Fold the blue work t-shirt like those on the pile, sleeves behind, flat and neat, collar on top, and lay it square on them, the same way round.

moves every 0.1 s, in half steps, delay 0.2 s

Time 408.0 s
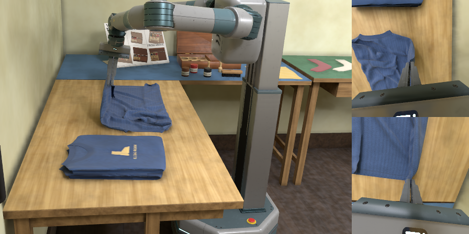C521 R417659801484599498402484486004e481575866 L435633681487599498402486488004e488547612

R528502502498500510500 L569508508500498504500
R525504503498500510500 L566516509500498504500
R525506503499500511500 L565524508500498504500
R525510503499500511500 L562530509500498504500
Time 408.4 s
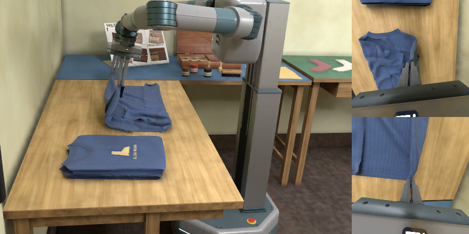C521 R421659801478597497403478487004e486575870 L446633683485599498402485486004e490546609

R523512502499500511500 L560536508500498504500
R522512501499500511500 L558540507500498504500
R520514500498500510500 L556544508500496504500
R520516500497500512500 L554548507500496504500
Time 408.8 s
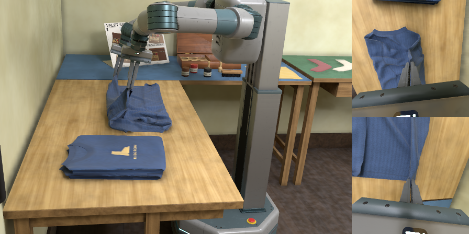C521 R424661802472596496405472487004e489576873 L456638685482598497403482485004e491549608

R518516499499500513500 L548550507502496505500
R517518501499500511500 L544554505502498505500e495540506
R515518500499500511500 L540556505502498505500
R513518500498500510500 L537558506500498504500
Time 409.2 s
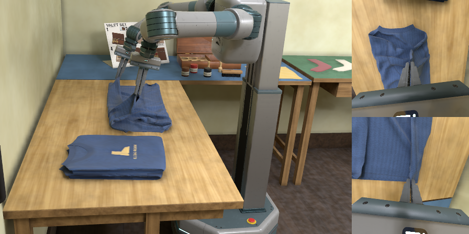C521 R427663802466594495407466487004e493577876 L465646686480598497404479483004e490555608

R512520499498500510500 L533562504500496504500
R509520500498500508500 L529562505500496504500
R509520500498500508500 L523558502500498504500
R507516499499500506500 L517552501500498504500
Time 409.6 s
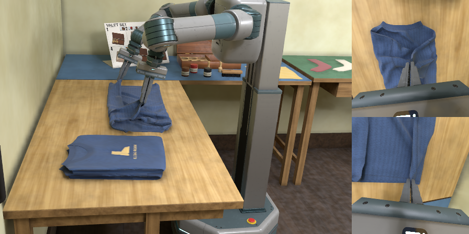C521 R429667802461592494409461487004e495579877 L470655687477597497404477482004e489562609

R507514499499500506500 L513542500
R504510500 L509532500501498503500
L507518499
L504508500
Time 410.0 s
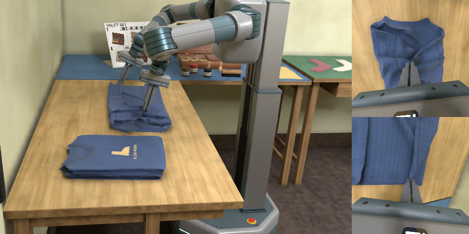C521 R430670803458590494410457488004e497581877 L473664688475597497405475480004e489570610

L503502499
hold
hold
hold
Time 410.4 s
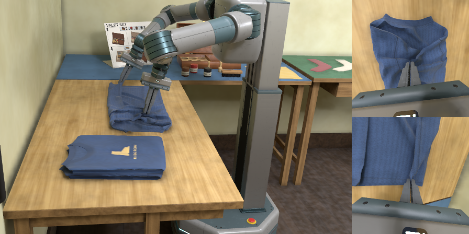C521 R430671803457590494411456488004e497582878 L474667688475597497405474480004e489573610

hold
L502500496
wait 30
R504498500 L505500498
R507498499 L507500499500498500500
R511498501 L511502501501496498500
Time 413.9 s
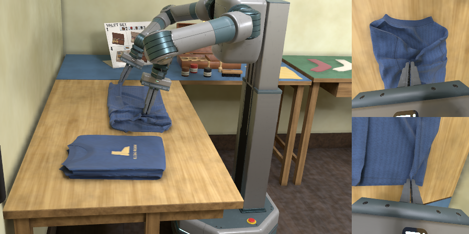C521 R430671803457590494411456488004e497582878 L474667687475597497405474480004e489573610

R513500501501500498500 L514504502502492496500
R516500503 L520506505502490496500
R519500502502500496500 L522508504504490495500
R521500503502500496500 L522508504504490495500
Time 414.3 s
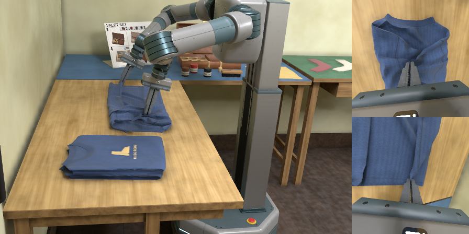C521 R431671803457590494411457488004e498582878 L475668687475597497406475478004e489574610

R519500502 L521506503504492495500
R514500502 L516504503502492496500
R513500501501500498500 L513504501
L508502502501496498500
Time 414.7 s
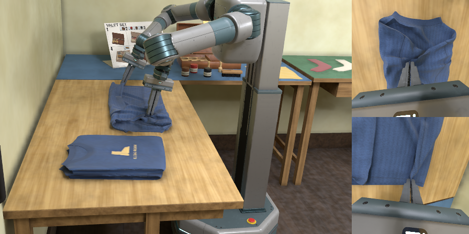C521 R434671804459591494410458487004e498581879 L478669688478598497406478472004e490576610

hold
hold
hold
hold
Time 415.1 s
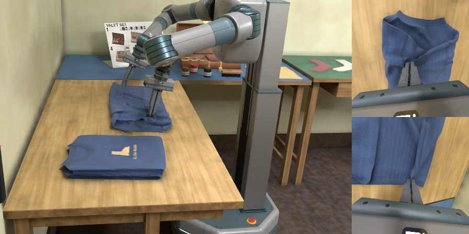C521 R435672804459591495410459487004e499581879 L479670689480598497407480470004e490577611

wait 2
R512494499500500496520 L512502503501500498519
R523492502501500494524 L523502508501500494524
R531492504502500492500 L530500512502500492500e492500512
R536492503502500492500 L531496514502500492504e490496511
R536494503502500492500 L529490514501500494500
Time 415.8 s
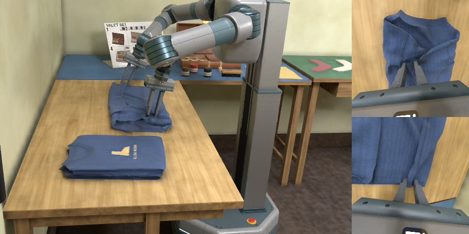C521 R436671804461592495409461487028e499581879 L481670689481598497407481469028e490577611

R536492503502500492508 L527486513501500494505
R530488501501500489500 L521480507500502491500
R526480497502500486504 L512474503501504489504
R519474493503500484500 L505468498501506487500
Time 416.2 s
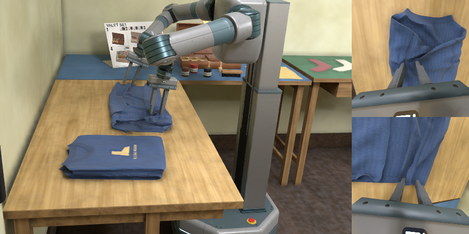C521 R442670805465594495407465487035e501580880 L485669692485599498406485469037e488577613

R514470489503500484503 L503468495503506488500
R512468488502500486500 L503470493502506490500
R510466487501500487503 L502470490502504492505
R508466488501500487500e475480486 L502470490502504492500
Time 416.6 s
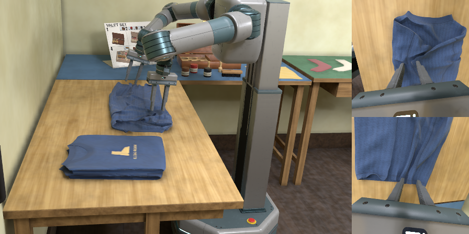C521 R445667804473596497405472487042e499578880 L486665692491600499405491472041e488573612

R508466488501500489500e476482485 L502472490502504492500
R506468487501500489500 L501472487501504494500
R507468485502500490504 L502472486501502494504
R505468485502500490500 L502472486501502494500
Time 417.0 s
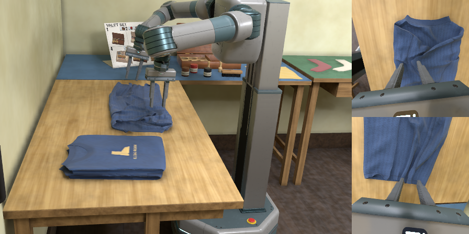C521 R446662803480598497403479487045e496575878 L486660691495600500404496474046e489568610

R504468486502500492500 L504474486
R504476491 L502482490500502496500
hold
hold
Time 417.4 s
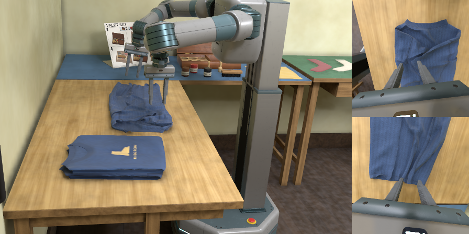C521 R447657800485599498402485486049e493574877 L486656689499600500403499475050e490564607

hold
hold
R503500499501500498503 L499498493500502500505
R503504499502500496509 L495498487499504502515
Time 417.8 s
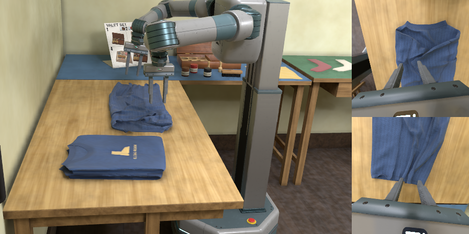C521 R447656800486599498402486486049e493573876 L486655688500600500403500476050e491563607

R504508500501500494500 L490498480
R508510502501500494508 L484500473500506500515
R510514502500500491500 L478500466500508500500
R510518502501500489509 L473498459500510500515
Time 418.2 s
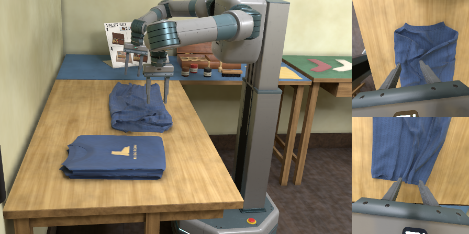C521 R447657800488599498402488486067e492573876 L485655686500600500403500477078e492563606

R509524504501500487500 L470498455500512500500
R507526503502500486508 L470498455500514500516
R507528503502500486500 L467500456500514500500e521484474
R506530501501500487500 L467500458500514500505
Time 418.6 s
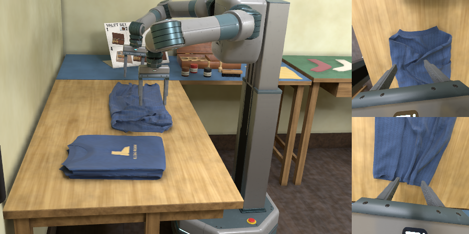C521 R448660801494600499401494486084e492574875 L481655680500600500401500483109e495562601

R504532500502500492500 L464504459500514500500
R503534499 L465510462500516500505
R502534501501500498500 L466518464499516502500
R503532499 L469526468499516502504
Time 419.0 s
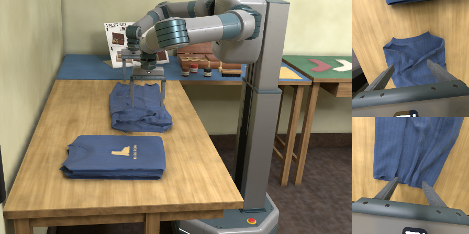C521 R449665801501600500401501486083e489576873 L475655673501600500400501491121e499559597

R503530499 L472528474499514502500
R503526499 L475528477500512500500
R501520498 L481522484
R503514499 L486516487500506500500
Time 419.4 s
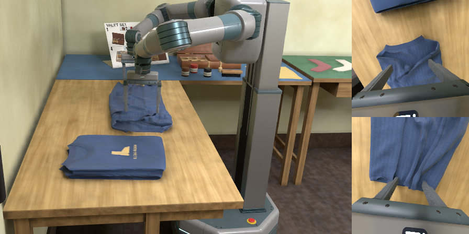C521 R449671801502600500401502486083e489579872 L470659668500600500400500500125e501561596

R503508499 L493510492
hold
hold
hold
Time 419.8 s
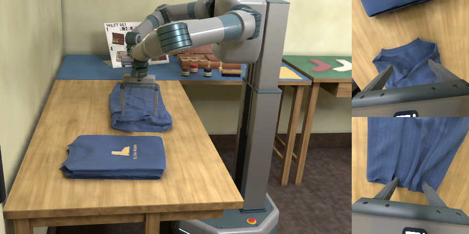C521 R449673801501600500401501486083e489580871 L467662666500600500400500503125e501562596

hold
R502502501501500498509
R498502499
R494502499501500498510
R492502498
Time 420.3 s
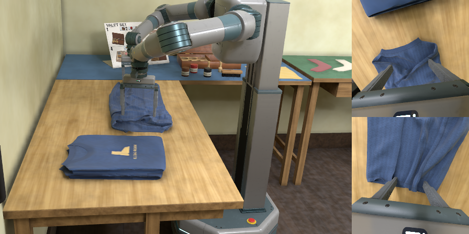C521 R449673801501600500401501486092e489580871 L467662666500600500400500503125e501563596

R489502499500500500509
R489502499
R489502499501500498509
R489502499
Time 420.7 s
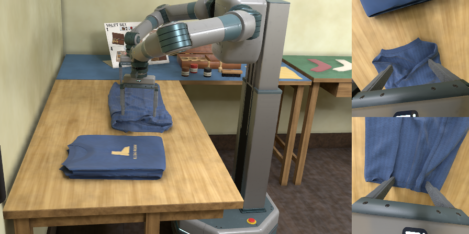C521 R447673801501600500401501486109e488581871 L467662666500600500400500503125e501563596

R489502499501500498508
R489502499
R490502498
R492502498
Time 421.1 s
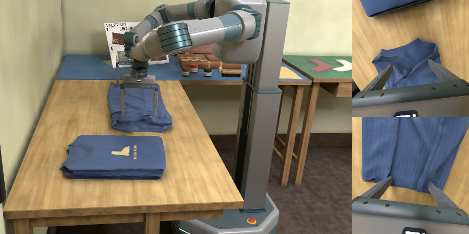C521 R445673801501600500401501486125e487581870 L467662666500600500400500503125e501563596

hold
R500502500
hold
hold
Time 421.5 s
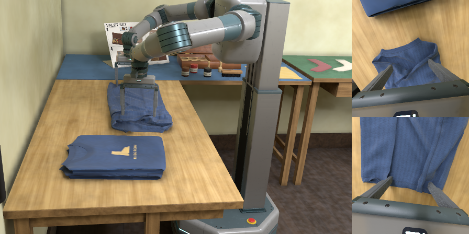C521 R444673800501600500401501486125e486581869 L467662666500600500400500503125e501563596

L502502501
L501506503
L500514504
L499518506
L500524509
L500528509
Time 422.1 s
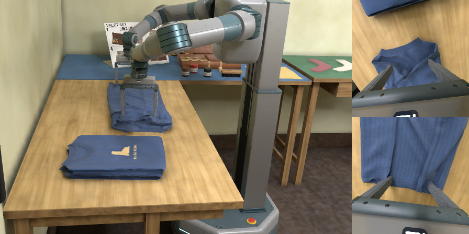C521 R444673800501600500401501486125e486581869 L467663667500600500400500503125e500563596

L500530509
L500532509
L500528509
L500526509
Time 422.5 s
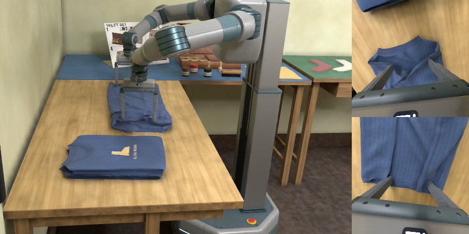C521 R444673800501600500401501486125e486581869 L467668668500600500400500503125e499566598

L501520507
L500516504
L501508503
hold
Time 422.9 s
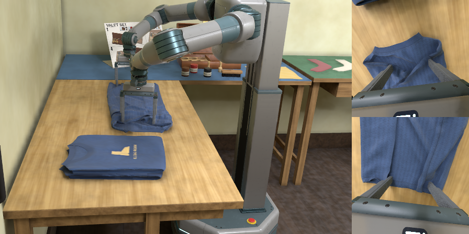C521 R444673800501600500401501486125e486581869 L467672670500600500400500503125e498569599

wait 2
L503500499
L502500496
L503500493
L503500488
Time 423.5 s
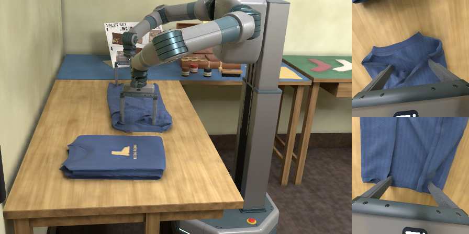C521 R444673800501600500401501486125e486581869 L466673670500600500400500503125e498570600

L503500484e505492494
L504500482
L504500482
L505500480
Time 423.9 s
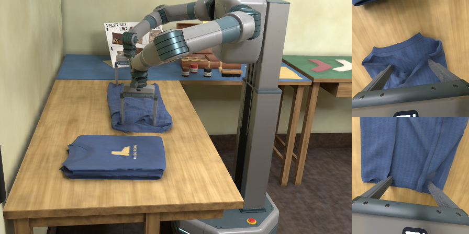C521 R444673800501600500401501486125e486581869 L467673668500600500400500503125e499570599

L505500480500498500500
L503500479
L503500479
L503500479
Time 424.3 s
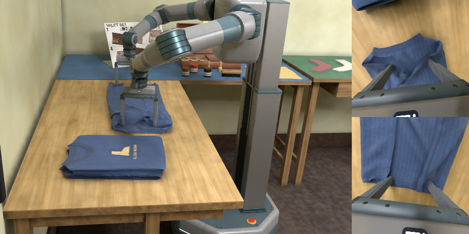C521 R444673800501600500401501486125e486581869 L467673665500600500400500503125e500569597

L504500482
L505500485
L503500488
L502500490
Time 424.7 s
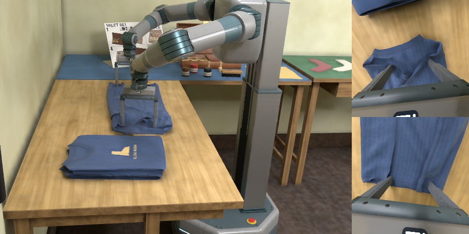C521 R444673800501600500401501486125e486581869 L468673662500600500400500502125e502569595

hold
hold
hold
hold
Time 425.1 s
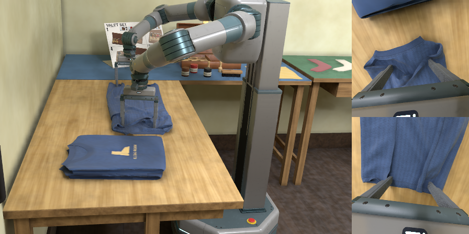C521 R444673800501600500401501486125e486581869 L468673661500600500400500502125e504568594

L501498498
R502492501501502498497 L503492499
R502482501 L503480499500500500497
R502464501500504500497 L502466501
R504450500499506502495e499472506 L502452501499502502495
R504444500499516502495e501474507 L501446503499508502500
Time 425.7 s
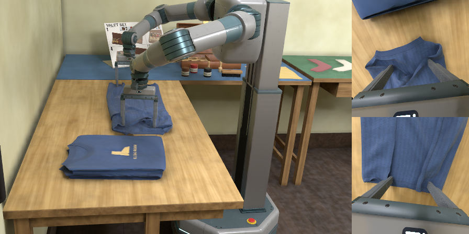C521 R444672800501600500401501487119e486580869 L468672661500600500400500502122e504568593

R506448501499526502495e502480505 L500446504500512500495
R508456502500534500495e501486503 L499450506500516500500
R511464501500540500495 L498456510500518500495
R515470500500542500495 L495460515500520500500
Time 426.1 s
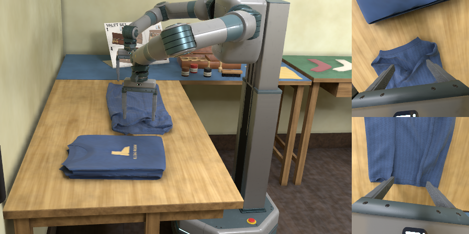C521 R444664800500600500400500496109e487577871 L468664661500600500400500507112e504563592

R521472503500544500495 L493464519500522500495
R526474506500544500495 L489466524500522500500
R532476506500544500495 L490468526500522500495
R536480508500544500495 L486470531500522500500
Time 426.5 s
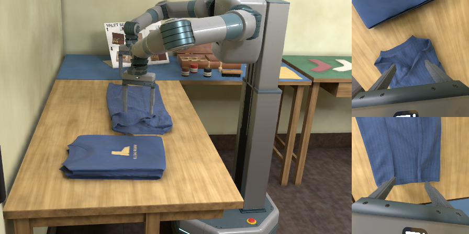C521 R446659801500600500402500520099e489575873 L466657664500600500402500518102e503559593

R540482508500544500495 L485472533500520500495
R545484508500544500495 L482476538500520500500e466480535
R549484508500544500495 L481478542500520500495e464482539
R556486508500544500495 L477480544500522500500
